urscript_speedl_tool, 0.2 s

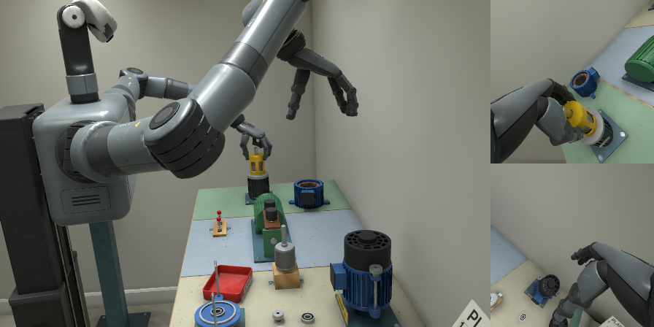R 139 190 942, 0 100 0, 99 0 15, 96, tips 17 -13 122, 29 106 123, 6 107 125, -18 107 121. L 5 494 1675, 3 100 0, -98 3 18, 50, tips 14 -16 123, 27 -81 124, 6 -83 125, -14 -43 57. Camera 668, -2 30 95, 100 7 0

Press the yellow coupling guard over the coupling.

speedl(in_tool([0.002, -0.001, 0.001, 0.00, 0.00, 0.00]), a=5) # right
rq_move(0) # right
set_thumb([0.000, 0.000, 0.000]) # right
set_index([0.000, 0.000, 0.000]) # right
set_middle([0.000, 0.000, 0.000]) # right
set_ring([0.000, 0.000, 0.000]) # right
speedl(in_tool([0.000, 0.001, 0.005, 0.00, 0.00, 0.00]), a=5) # left
rq_move(119) # left
set_thumb([-0.003, 0.041, 0.005]) # left
set_index([0.003, -0.021, 0.003]) # left
set_middle([0.000, -0.021, 0.003]) # left
set_ring([0.000, 0.000, 0.000]) # left
